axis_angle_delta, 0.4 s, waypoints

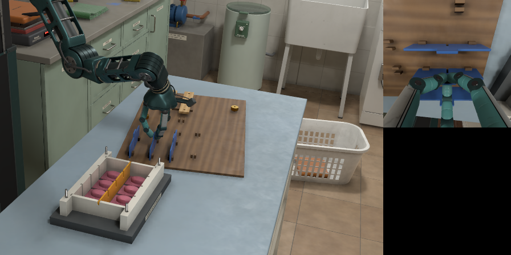R 524 -77 64, -6 -1 -100, -33 -94 3, 4, tips 0 -8 153, 7 4 153, -12 7 153. Base. Camera 984 -1466 800, -22 87 -44, 96 28 8

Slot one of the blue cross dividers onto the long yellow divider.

position: 0.0 0.0 0.6; rotation: 0.09 -0.96 -0.27 0.5; gripper: 0.0; thumb: 0.0 1.1 -0.5; index: -0.9 -0.5 -0.7; middle: 1.2 -0.7 -0.7
base: 0.0 0.0 0.0
